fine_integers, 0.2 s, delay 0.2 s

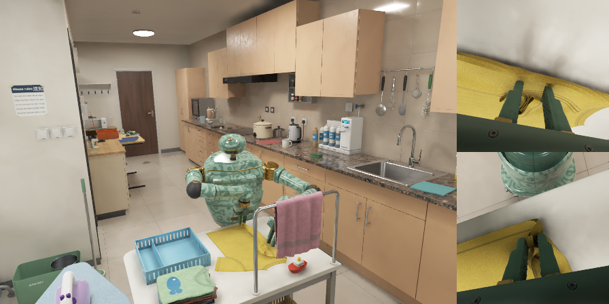R 321 19 35, -20 -7 -98, -23 97 -3, 16. L 563 130 29, 14 -40 -90, 94 34 0, 28. Base. Camera 1888 -213 824, -97 10 -22, 11 99 -3
32076,1916,3464,3398,-29157,749,1591,56344,12962,2872,15902,22554,-3604,2794,0,0,0

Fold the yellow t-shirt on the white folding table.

32094,1950,3463,3399,-29154,749,1304,56345,12961,2870,15903,22554,-3604,2794,1,2,0
